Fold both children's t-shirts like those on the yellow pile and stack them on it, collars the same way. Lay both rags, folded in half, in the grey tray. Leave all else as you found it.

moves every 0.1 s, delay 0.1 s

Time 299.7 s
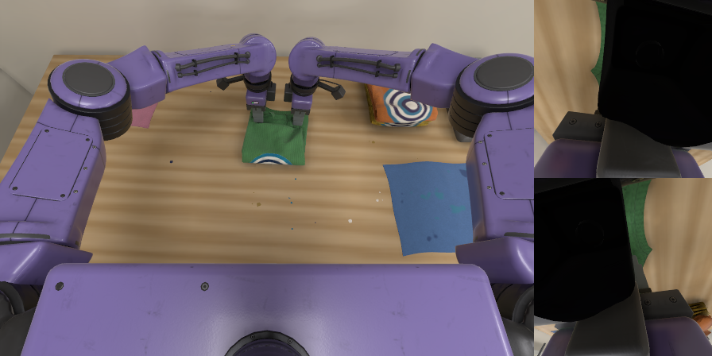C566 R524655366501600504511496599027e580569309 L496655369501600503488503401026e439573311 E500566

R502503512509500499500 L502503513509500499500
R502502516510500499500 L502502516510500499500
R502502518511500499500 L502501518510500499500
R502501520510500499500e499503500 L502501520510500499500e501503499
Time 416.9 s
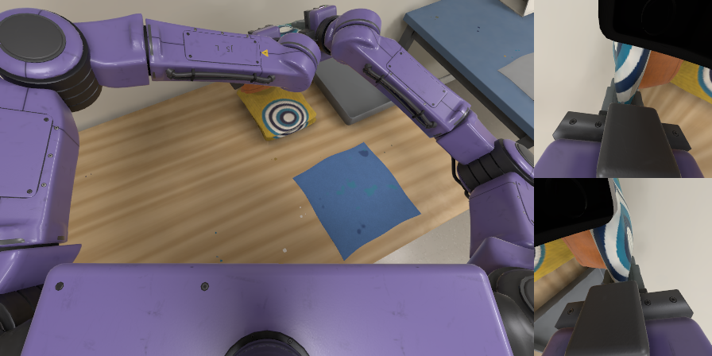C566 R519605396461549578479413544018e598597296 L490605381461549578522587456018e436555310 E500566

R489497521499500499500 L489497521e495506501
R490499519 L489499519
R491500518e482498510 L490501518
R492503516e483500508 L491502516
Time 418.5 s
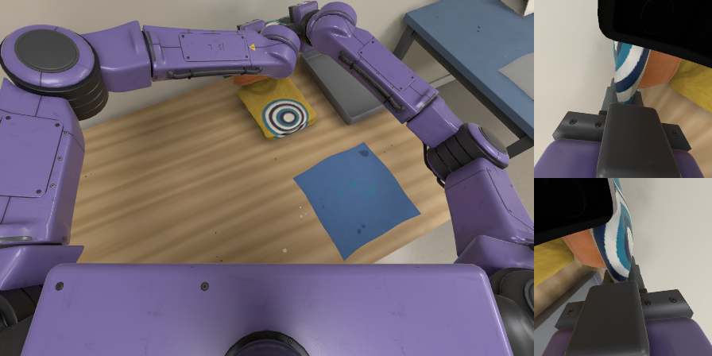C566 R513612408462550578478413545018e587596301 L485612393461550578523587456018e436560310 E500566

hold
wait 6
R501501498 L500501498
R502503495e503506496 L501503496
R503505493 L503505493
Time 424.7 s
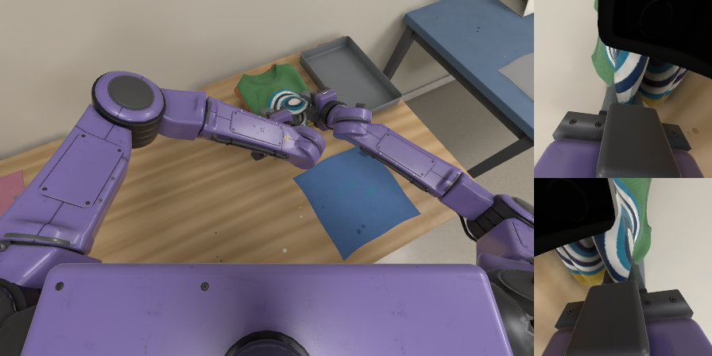C566 R528645377461549578479413544018e609612275 L500646362461548579522588457018e450577310 E500566

R504501492 L504501492
R504501492 L504501492
R503501493 L503502493
R502501495 L502501495
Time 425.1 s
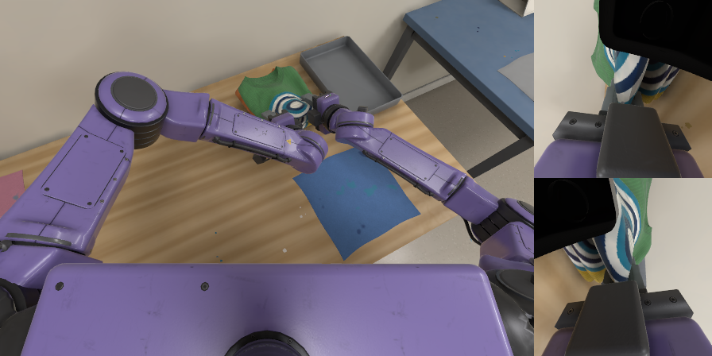C566 R529646374461549578479413544018e611612273 L501646359461548578522588457018e451577310 E500566

hold
hold
hold
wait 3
R500499500500500500527 L500499500500500500527
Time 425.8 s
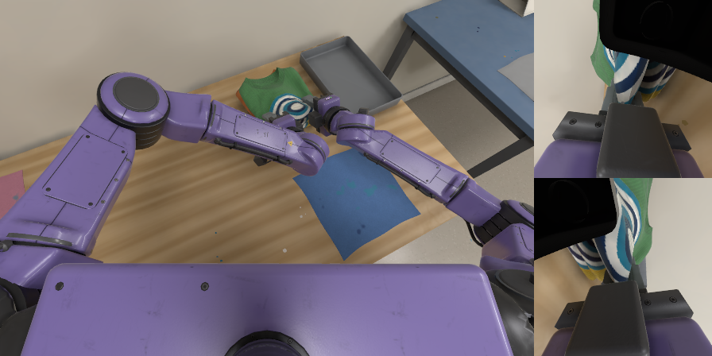C566 R530646374461549578479413544018e611612272 L502646359461548578522588457018e451577310 E500566

hold
hold
R500499500 L500500499
R501499499
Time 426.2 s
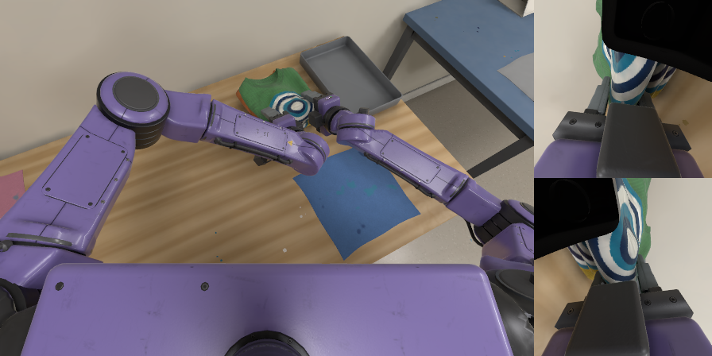C566 R530646374461549578479413544045e611612273 L502646359461548579522588457045e451577310 E500566

R501499497 L501499497
R502499495 L502499495
R503500494 L503500494
L503500495
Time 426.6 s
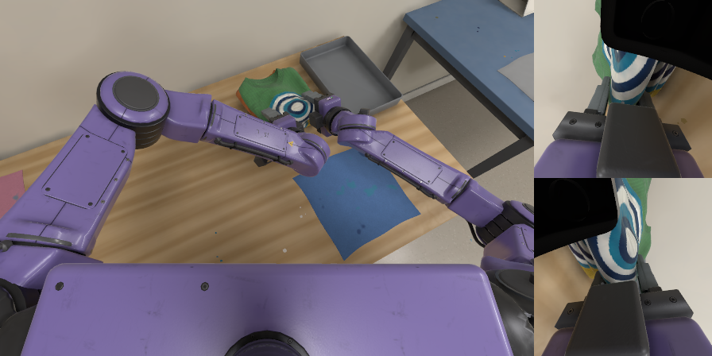C566 R530646373461549578479413544045e612611272 L502646358461548578522588457045e451577310 E500566

R502500497
hold
hold
hold
hold
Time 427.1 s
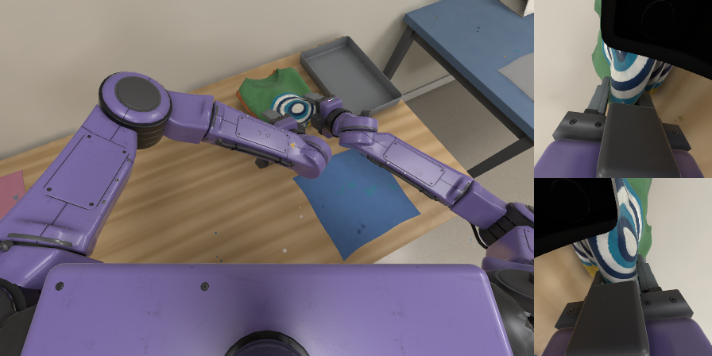C566 R531646372461549578479413544045e613611271 L503646357461548579522588457045e452577310 E500566

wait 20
R499495501500500500535 L499496501500500500535
R499492501 L499492501
R500494500 L499490501e495498501
R500496502 L500497501e496500501
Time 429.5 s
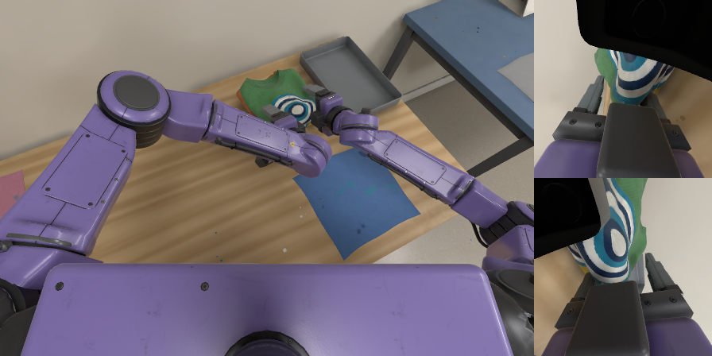C566 R531644372461548579479412543080e613611272 L503644358461548579522588458079e451576311 E500566

R501496501 L501497501
R501498497 L501498497
R503498493 L503499493
R504500490 L505501489
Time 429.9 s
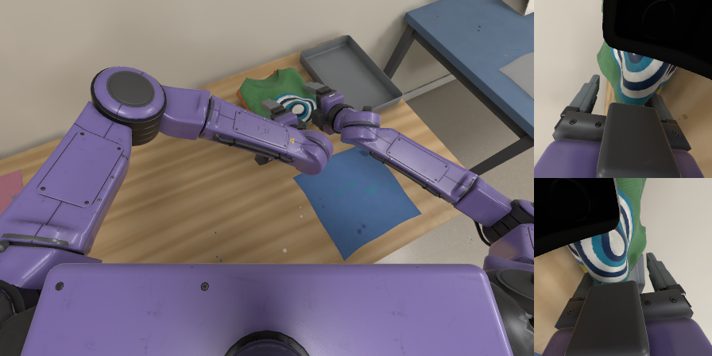C566 R531642372461549578479413544080e614609271 L503642357461548578522588457080e451575310 E500566

R506502488 L506502487
R507503487 L507503486
R506503486 L507504486
R507503486 L507505486e506505498
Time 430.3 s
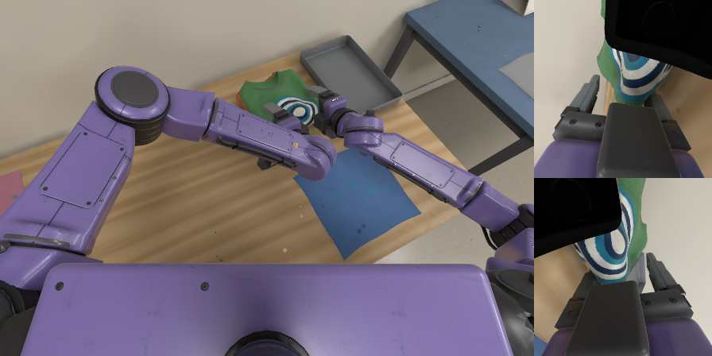C566 R533642368461549578479413544080e616608268 L505642353461548579522588458079e453575310 E500566

R507504485499500500500e507498486 L507506484498500499500e506506498
R508505485 L508507484e506506498
R508505483 L508505484e507504498
R508503482499500499500 L509504482e508502498
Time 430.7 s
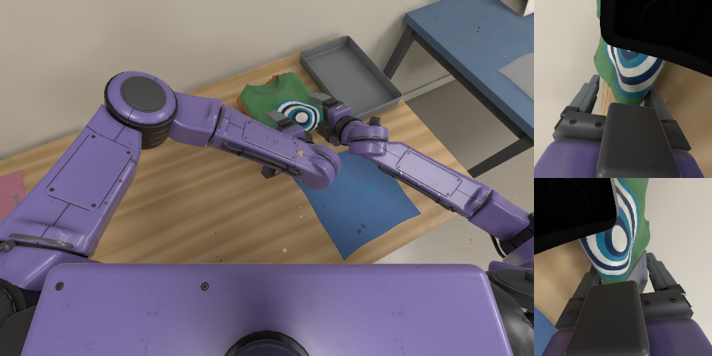C566 R535644363461549578479413544080e619608264 L507644348461549578522587456080e455577309 E500566

R510501479498500499500 L510501479498500499500e508500498
R511499477497500498500 L512499476497500499500e508498498
R512496477496500498500 L512496476496500498500e508498498
R511494477496500498500 L511494477495500498500
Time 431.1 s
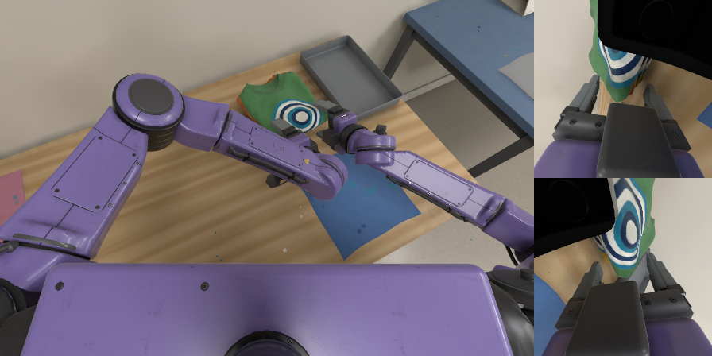C566 R538644356462551577478414546080e623604259 L510644342462551577523586454080e458577308 E500566

R509491479494501498500 L509491480494501497500
R507488481493502497500 L506487484493502497500
R504482483492503496500 L503482487492503496500
R502477485492504496500e506481507 L500477489492504496500e483486505
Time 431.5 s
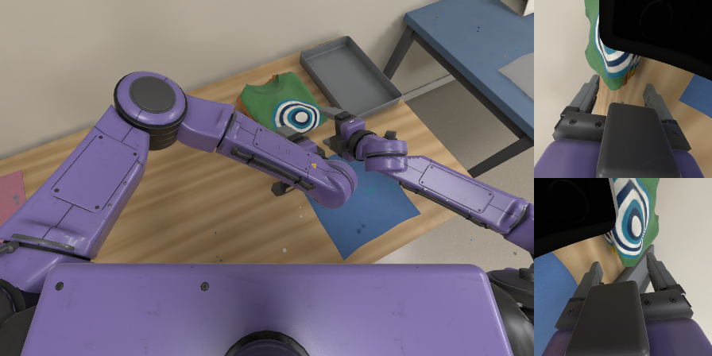C566 R541641350464557574476418552080e627599258 L513642335465557574525582448080e457574309 E500566

R500472487491504496500e504482511 L498472491492504496500e478485505
R498470489492504496500e502483514 L496470493492504497500e477485505
R498478492494503497500 L496476496
hold
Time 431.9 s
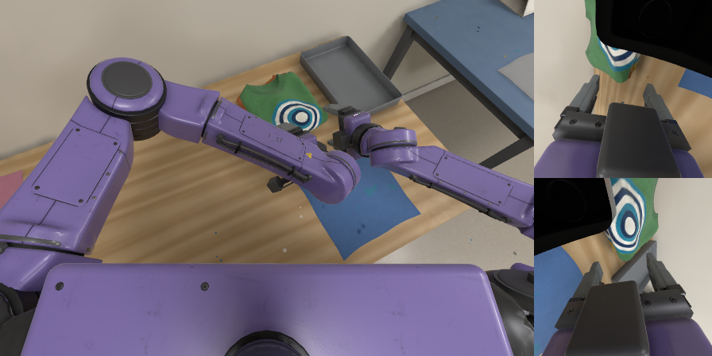C566 R541633346470565570475424560080e628593261 L513633332471565570526576440080e451569310 E500566

R500496498
R500499500499500500500
R500499500
L500500500500500499500
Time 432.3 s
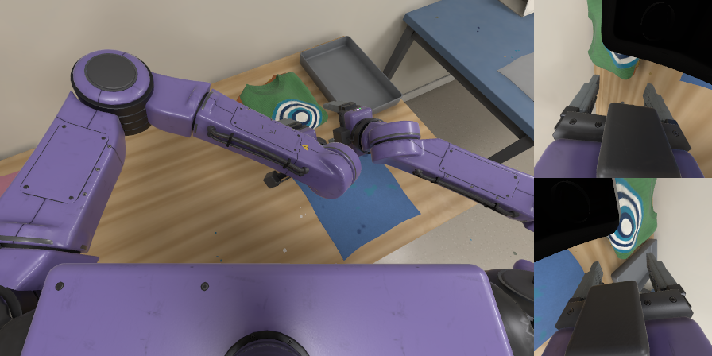C566 R541631345472567569475426562080e628593262 L512631332471566569525575439080e450568310 E500566

hold
hold
hold
R502508501496499498460 L503508500496499499460
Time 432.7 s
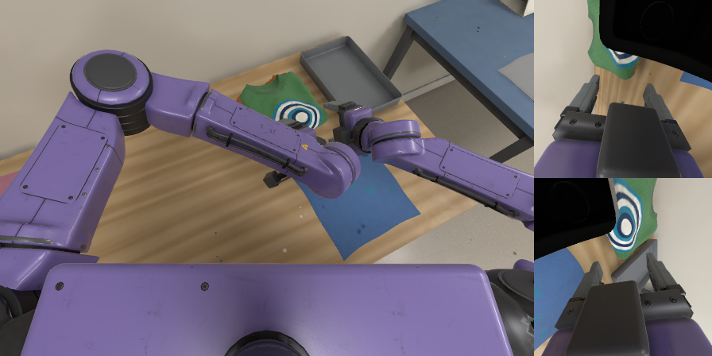C566 R541631345472567569475426562080e628593262 L512631332472566569526575439080e450569311 E500566

R504516503493498497460 L505516500492498497460
R505522504489497495460 L506523500489497495460e495520500
R505525504488497495460 L506525501488497494462e494525499
R503526504488497495466 L505526501488497494500
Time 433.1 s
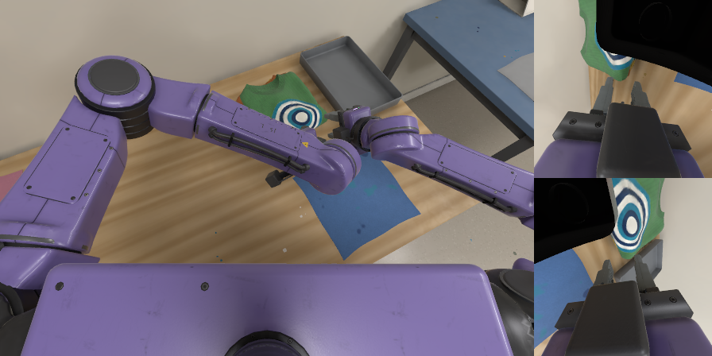C566 R542635346473573563471432567040e626594264 L514636332473573563530569434020e449574311 E500566

R502527503488497495500 L503527501487497495500
R500527503488497494500e489513515 L502528501488498495500
R499528503488498494500 L500529501488499494500
R497530504488498494500 L499530502489499494500
